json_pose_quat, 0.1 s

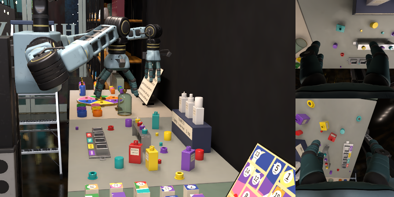R 321 -314 284, 0 6 -100, -99 -12 0, 112, tips 19 -66 131, 19 66 131, -19 66 131, -19 -66 131. L 548 210 257, 0 0 -100, 0 -100 0, 112, tips 19 66 131, 19 -66 131, -19 -66 131, -19 66 131. Base. Camera 183 -1659 523, 18 97 -19, 98 -18 2
{"right": {"position": [0.321, -0.314, 0.284], "rotation": [0.021, -0.748, 0.663, 0.021], "gripper": 0.112, "thumb": [0.019, -0.066, 0.131], "index": [0.019, 0.066, 0.131], "middle": [-0.019, 0.066, 0.131], "ring": [-0.019, -0.066, 0.131]}, "left": {"position": [0.548, 0.210, 0.257], "rotation": [0.001, -1.000, 0.000, 0.001], "gripper": 0.112, "thumb": [0.019, 0.066, 0.131], "index": [0.019, -0.066, 0.131], "middle": [-0.019, -0.066, 0.131], "ring": [-0.019, 0.066, 0.131]}, "base": [0.000, 0.000, 0.000]}

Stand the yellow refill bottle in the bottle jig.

{"right": {"position": [0.354, -0.316, 0.241], "rotation": [0.017, -0.751, 0.660, 0.013]}, "left": {"position": [0.548, 0.210, 0.258], "rotation": [0.000, -1.000, 0.000, 0.002]}}
